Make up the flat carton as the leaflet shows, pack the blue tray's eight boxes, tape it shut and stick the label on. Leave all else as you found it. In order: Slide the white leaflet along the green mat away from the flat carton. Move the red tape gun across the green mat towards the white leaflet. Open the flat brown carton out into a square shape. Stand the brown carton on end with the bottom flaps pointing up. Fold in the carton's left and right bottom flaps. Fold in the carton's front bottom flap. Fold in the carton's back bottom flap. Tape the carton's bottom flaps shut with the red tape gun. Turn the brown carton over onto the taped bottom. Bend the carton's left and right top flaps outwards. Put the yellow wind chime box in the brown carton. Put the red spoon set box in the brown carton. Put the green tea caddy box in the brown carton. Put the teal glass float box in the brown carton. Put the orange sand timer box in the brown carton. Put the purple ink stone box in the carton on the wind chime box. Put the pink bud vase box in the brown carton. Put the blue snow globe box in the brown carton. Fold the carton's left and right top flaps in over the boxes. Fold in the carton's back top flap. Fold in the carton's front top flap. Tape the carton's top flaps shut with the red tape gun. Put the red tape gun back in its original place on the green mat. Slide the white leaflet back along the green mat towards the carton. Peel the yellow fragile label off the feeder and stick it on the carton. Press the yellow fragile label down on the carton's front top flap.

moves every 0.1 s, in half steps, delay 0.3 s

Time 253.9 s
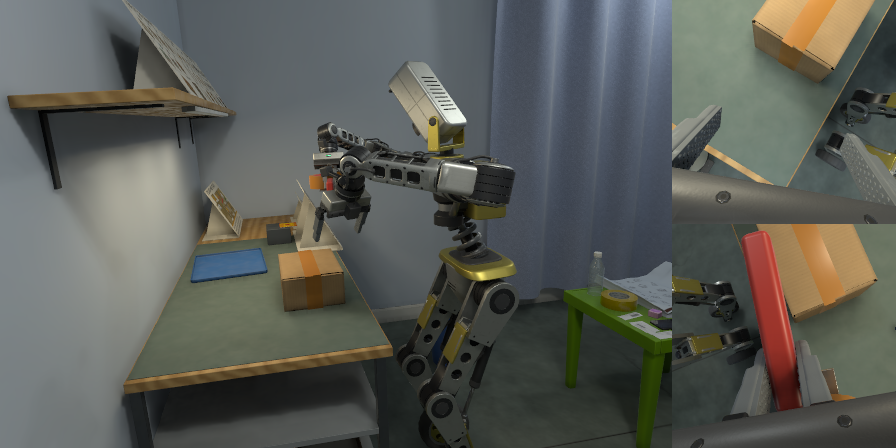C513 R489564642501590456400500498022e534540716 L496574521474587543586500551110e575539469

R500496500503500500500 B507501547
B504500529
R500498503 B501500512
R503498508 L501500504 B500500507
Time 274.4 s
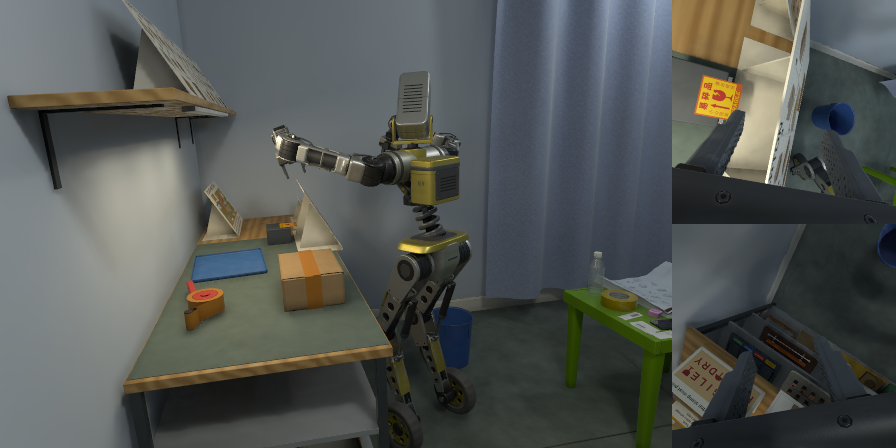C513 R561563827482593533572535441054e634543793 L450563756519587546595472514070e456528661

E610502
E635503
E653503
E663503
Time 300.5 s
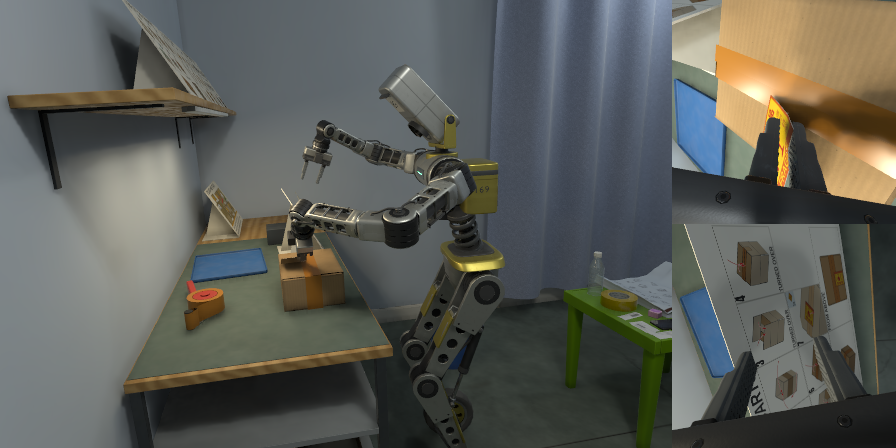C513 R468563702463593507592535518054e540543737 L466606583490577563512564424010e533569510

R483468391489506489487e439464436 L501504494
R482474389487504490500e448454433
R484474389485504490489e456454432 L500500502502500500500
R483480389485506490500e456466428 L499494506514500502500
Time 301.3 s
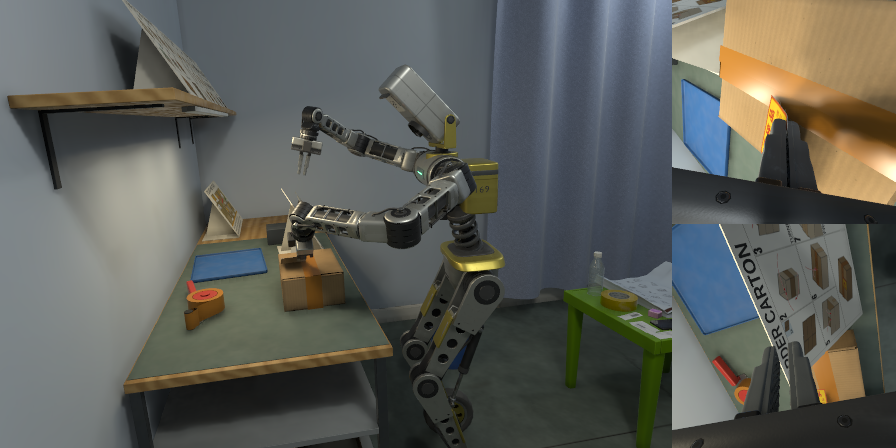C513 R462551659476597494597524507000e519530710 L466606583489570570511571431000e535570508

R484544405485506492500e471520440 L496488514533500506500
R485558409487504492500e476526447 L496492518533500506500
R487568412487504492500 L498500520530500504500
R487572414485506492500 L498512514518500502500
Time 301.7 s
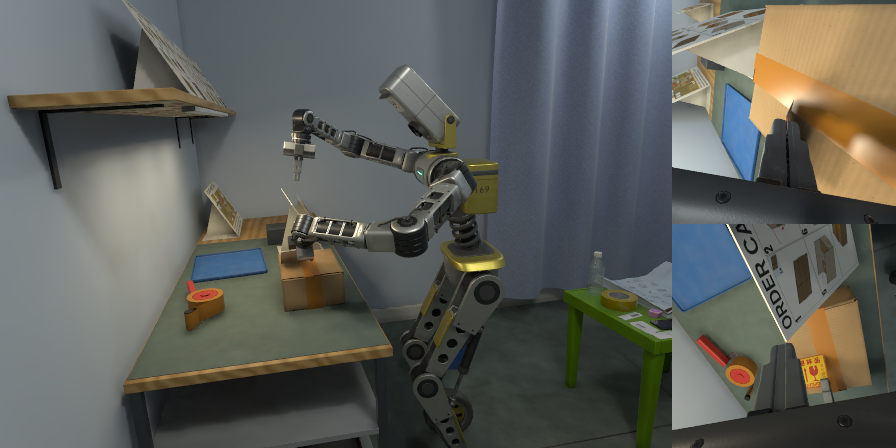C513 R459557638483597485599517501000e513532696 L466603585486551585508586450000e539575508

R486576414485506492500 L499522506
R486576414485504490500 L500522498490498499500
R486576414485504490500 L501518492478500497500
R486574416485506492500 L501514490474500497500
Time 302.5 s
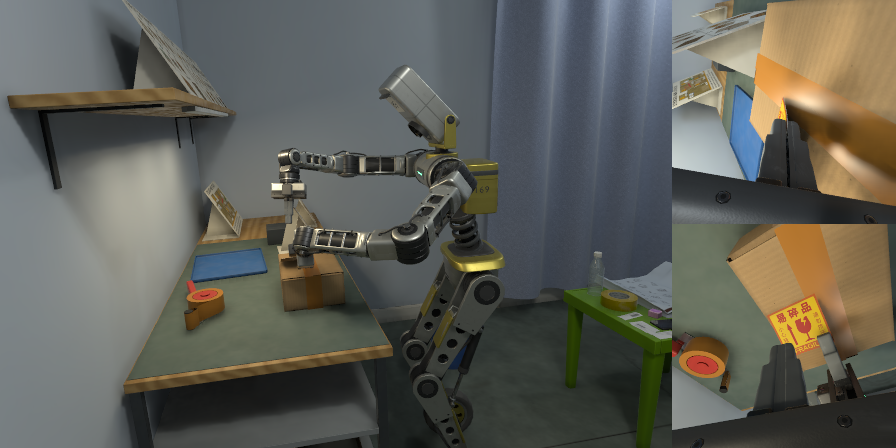C513 R454588601495594466600502491000e507549669 L465608587486553584509585448000e538577509

R499582492498500500500 L500504500494500499500e496488500
R500552500
R500518502 L500498500
hold
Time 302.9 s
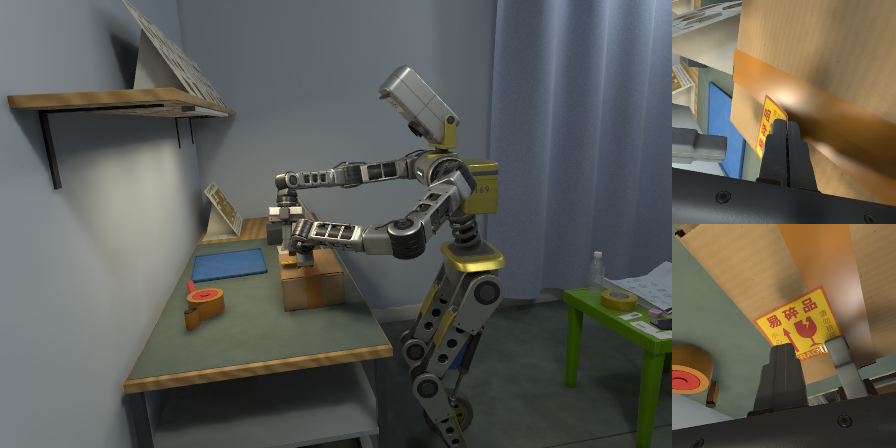C513 R453606594496593463600500490000e508558663 L466611586487562578510579439000e536575509

R500500500
R500502500
R500512500
R500522500
R500526500
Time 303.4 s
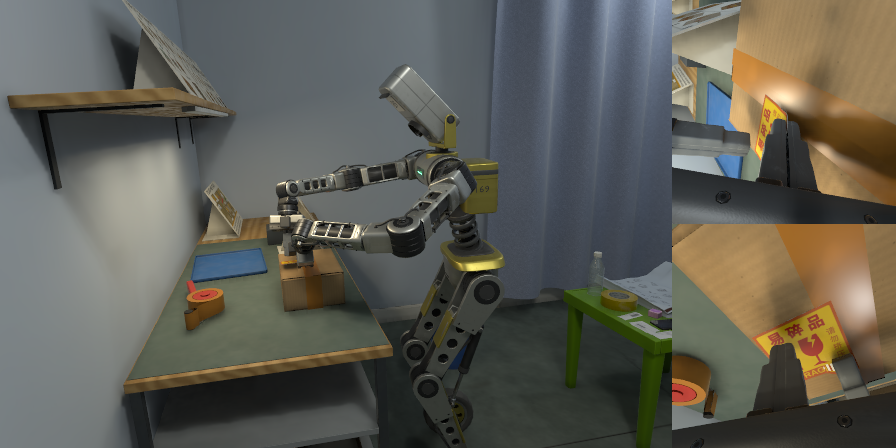C513 R453609594496593462600500490000e508559664 L465610586487562578510579439000e536574509

R500522500
R500514500
R502508502
R516500504
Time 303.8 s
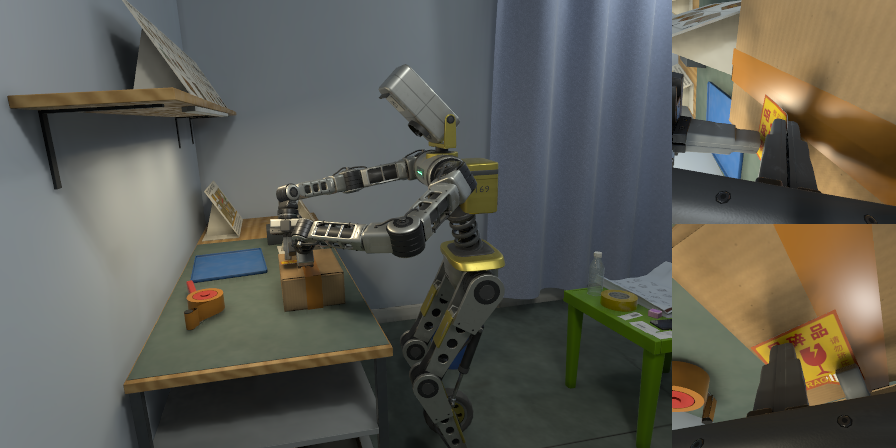C513 R453613594496593462600500490000e509561663 L466610586487562578510579439000e536574509

R532494506
R533500506
R526510505
R514512502
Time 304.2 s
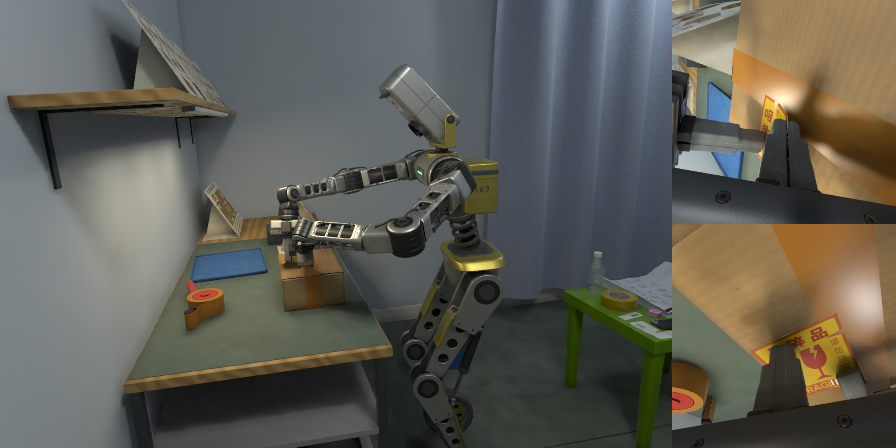C513 R455613595496593462600500490000e508562667 L466611586487562578510579439000e536574509

R508510501
hold
hold
hold
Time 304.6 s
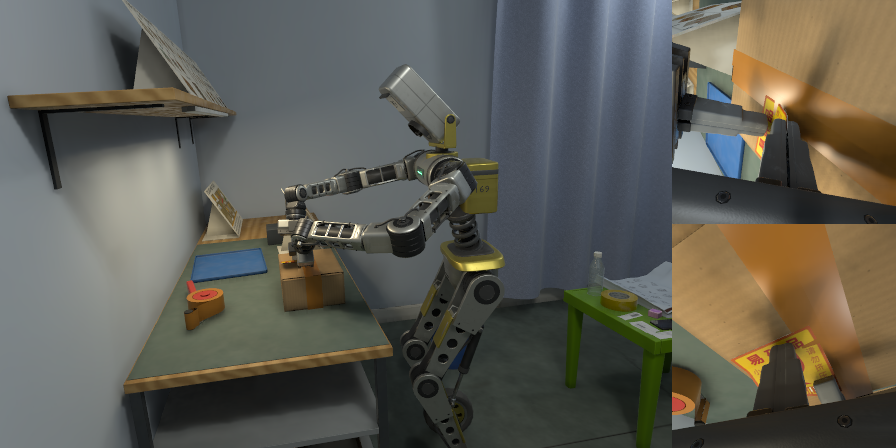C513 R459613595495592462599501490000e508563671 L466610586488562578510579439000e536574509

L498498502500500502516
L498494504
L498494504
L500496496
L501498490
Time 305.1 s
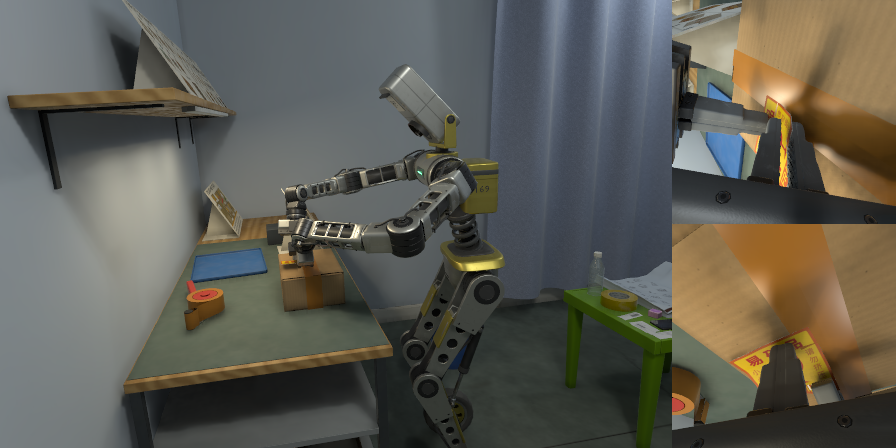C513 R459613595496592462600501490000e508563671 L466610587488562578510579439016e536574510

L501498488
L501498488
L501498488
L501498488
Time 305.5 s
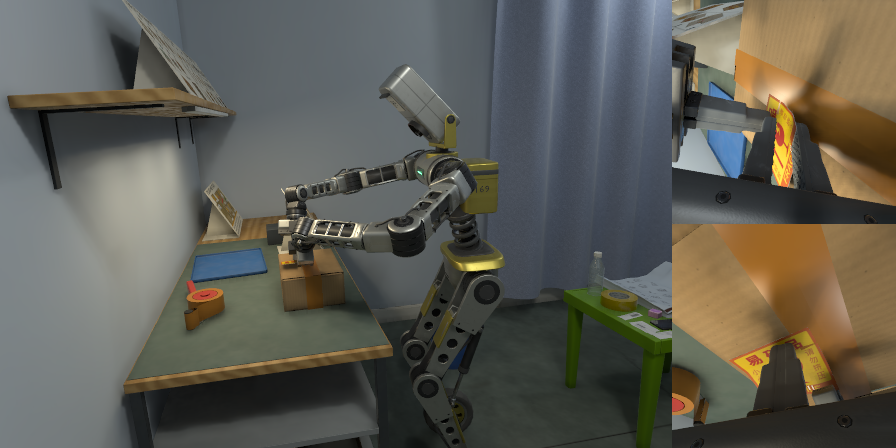C513 R459613595496592462600501490000e508563671 L466609585487562578510579439016e537574509

L501498490
L501496490
L501496490
L501496488
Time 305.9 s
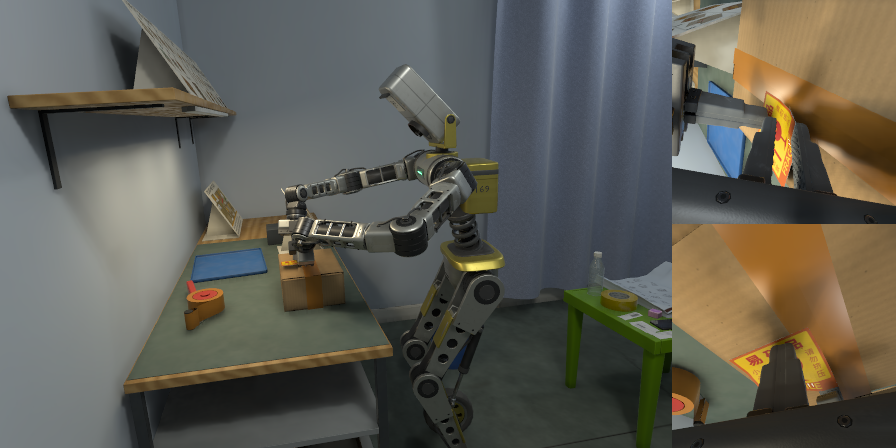C513 R459613595496592462600501490000e508563671 L466609583487562578510579439016e538573508

L501498488
L501498488
L501498490
hold
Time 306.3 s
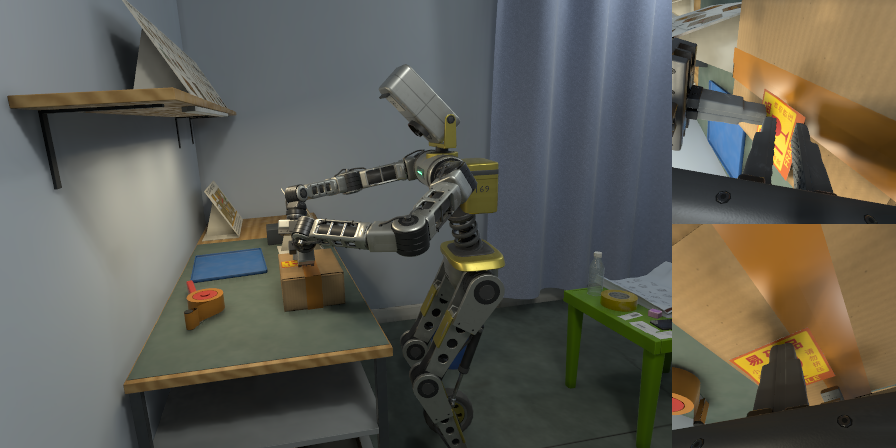C513 R459613595496592462600501490000e508563671 L467608580487562578510579439016e539573507

hold
R514472504 L498500502496500500500
R527434509502498498527 L496498503488500497495
R546410522502488500500 L495500511478500495500
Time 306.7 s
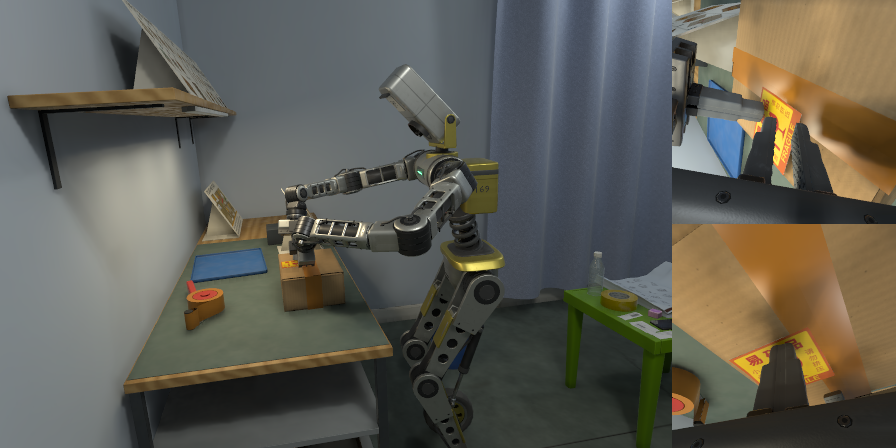C513 R459613595496592462600501490000e508563671 L467607579487562578510579439016e539573506

R564418536506476501540e499458556 L492502517470500496496
R573424545508468501528 L489502521462500495500
R577426548508466499540 L487502521457500493493e447464540
R579426548506468499500 L488500519453500492500e444458547
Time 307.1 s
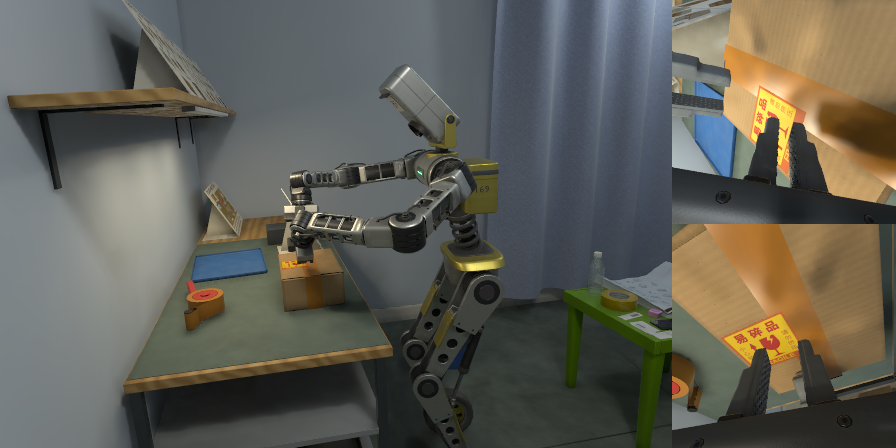C513 R469598600499593464600501499042e507556680 L466608581489572568512569429007e535570509

R578428550506468499528 L488500519454500494500
R579428548508466499500 L489504521464500496500
R573432545508468501500 L491512525474500497500
R547456528504480500500 L491520527
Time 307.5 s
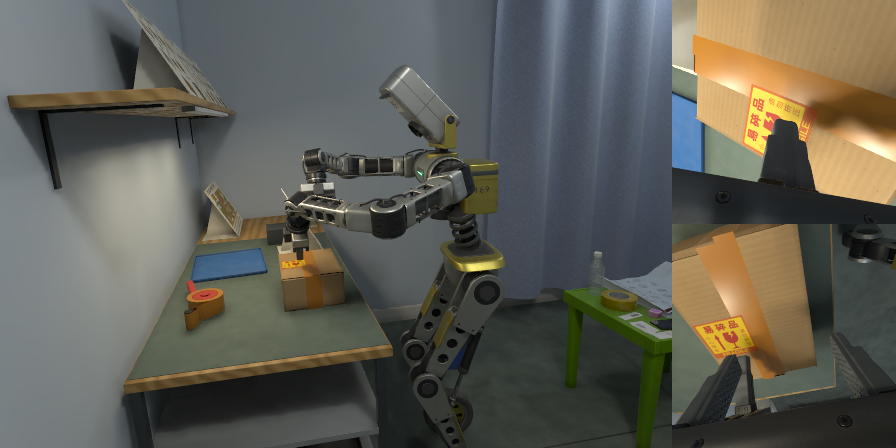C513 R485582610506595469598501522109e509549691 L463608585493591541515542410000e523563518

R519482510502492498500 L492524529496500500500
R502498500 L496528518
L499526506
L500516500
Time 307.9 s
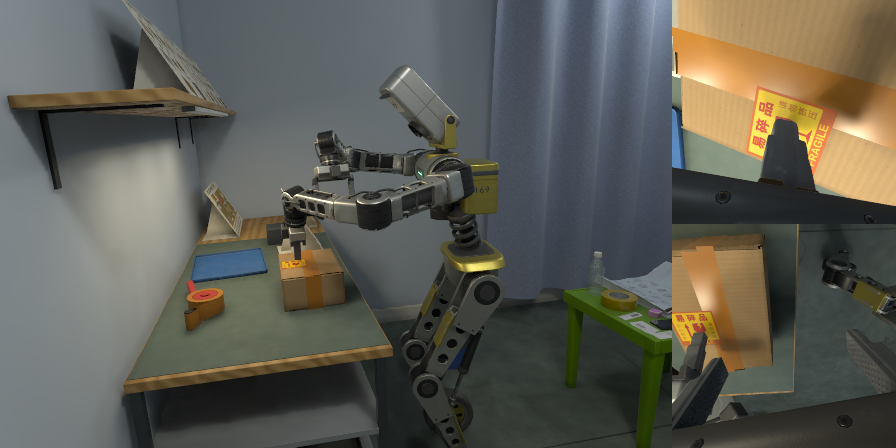C513 R495573617509596474593501536110e510544696 L461611591495595530515531406000e518562526

L500510498
L504500484
L506490468
L504500464
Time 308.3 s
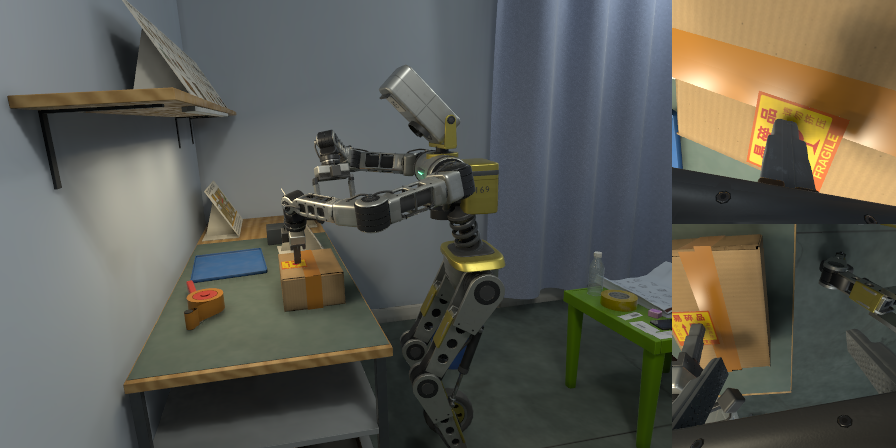C513 R495573617510596474593500536110e510544695 L461613592495595530515531406000e518563527

L503512476
L503516488
L499510492
L483500490
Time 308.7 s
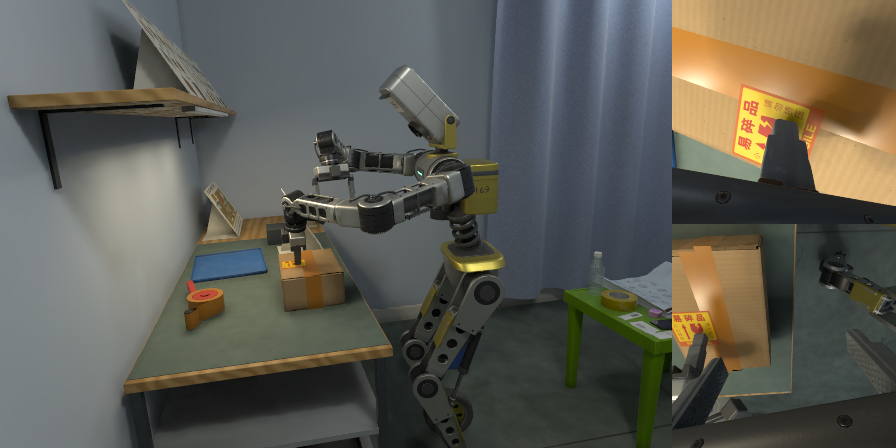C513 R495573617510596474593500536110e510544695 L462613586495595531515531406000e520563523

L467490488
L465500492
L476512499
L488514501
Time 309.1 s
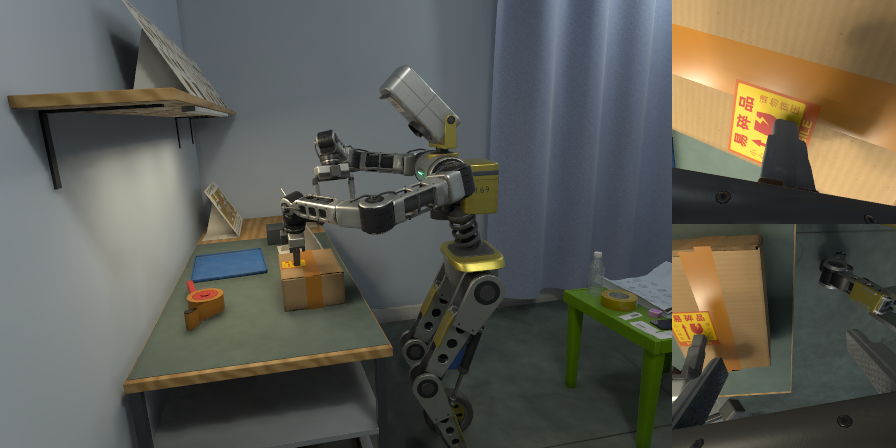C513 R495573617510596474593500536110e510544695 L458613584495595531515531406000e519563524

L492510503
L492500517
L490490533e487490521
L492500535e487492523
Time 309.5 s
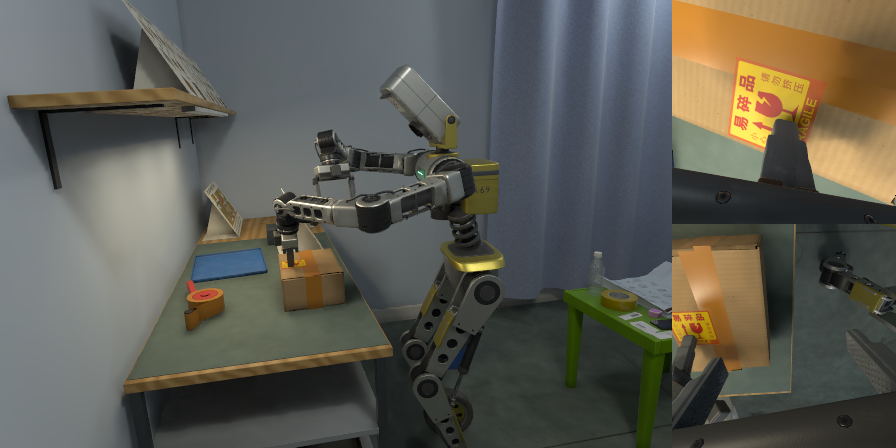C513 R496573617510596474593500536110e510544695 L456613584496595530515531406000e518563527

L497510524
L501518510
L499510508
L497500522
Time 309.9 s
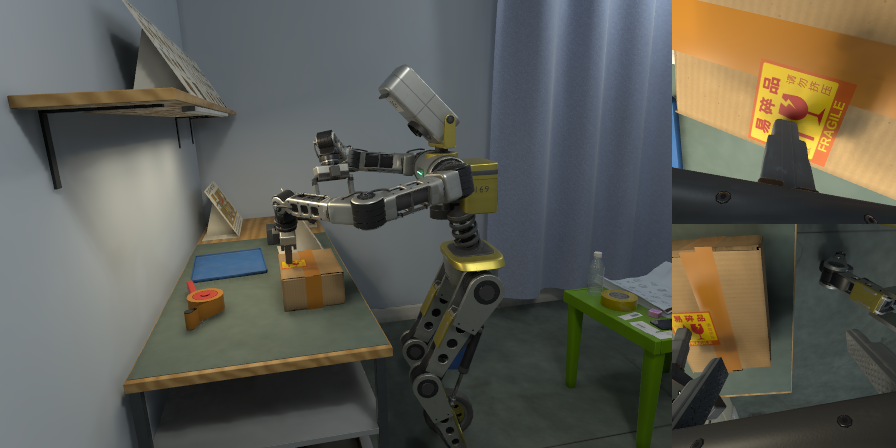C513 R495573617510596474593500536110e510544696 L454613590495595530515531406000e515562531

L495490538
L495500540
L497512524
L499516510
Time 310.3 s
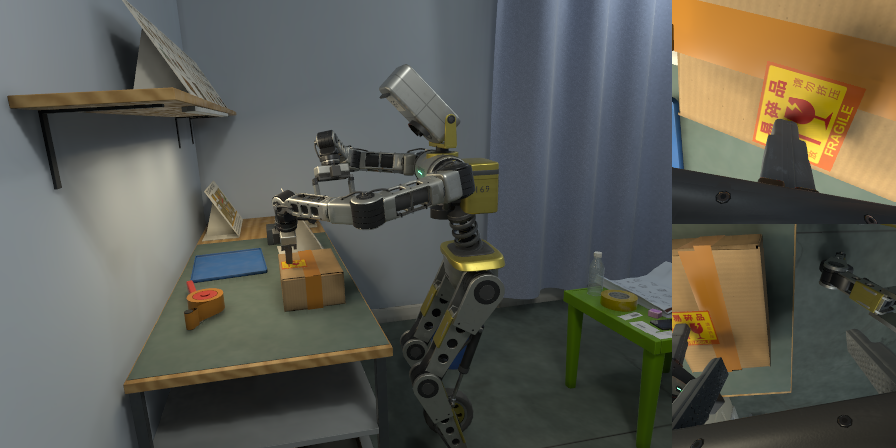C513 R495573617510596474593500536110e510544696 L454613594495595530515531406000e514562534

L500506502
L503472492
L509432477500500500536
L524414457
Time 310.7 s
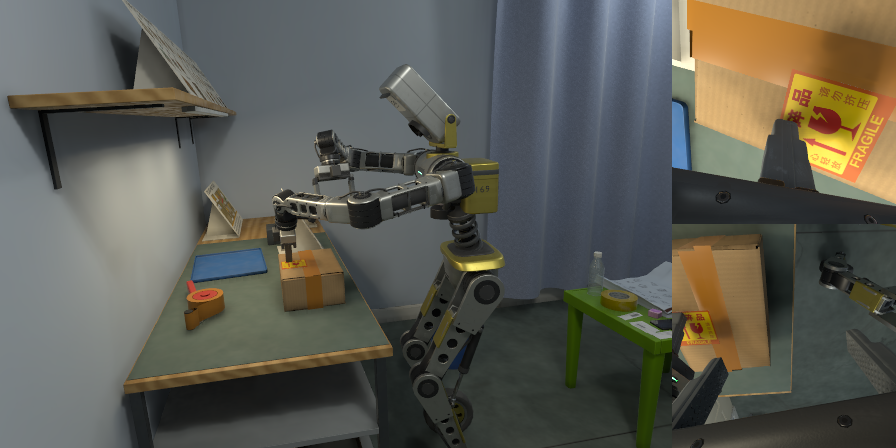C513 R495573617510596474593500536110e510544696 L453613597495595530515531406000e513562536

L538426440500500500540
L547438431500500498540e539470428
L549440427500500498540
L551440428500500500540
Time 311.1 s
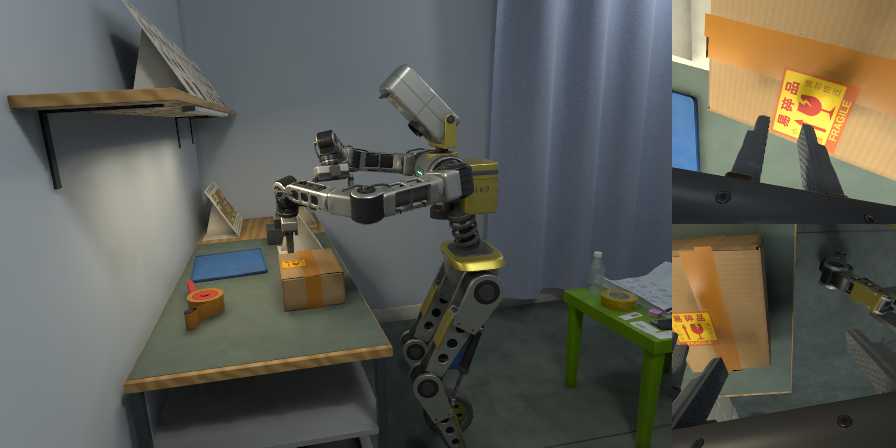C513 R495573617510596474593500536110e510544696 L458599589495595530515531406040e517557527

L549444433500500500530
L531466458
hold
L500500500
